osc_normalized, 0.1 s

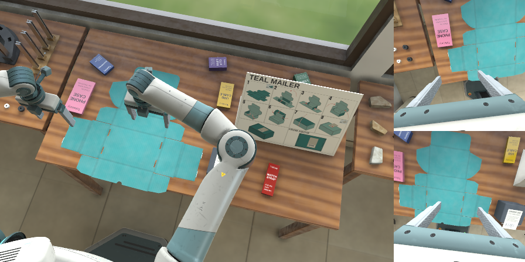R 616 -30 220, -1 2 -100, 0 -100 -2, 113. L 533 300 221, -2 -2 -100, 0 -100 2, 113. Base. Camera 175 -322 1368, 36 10 -93, 25 -97 0

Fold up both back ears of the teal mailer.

[0.049, -0.049, -0.123, 0.008, 0.001, 0.001, -0.70, 0.111, -0.069, -0.114, 0.000, 0.000, 0.000, -0.71, 0.000, 0.000, 0.000]
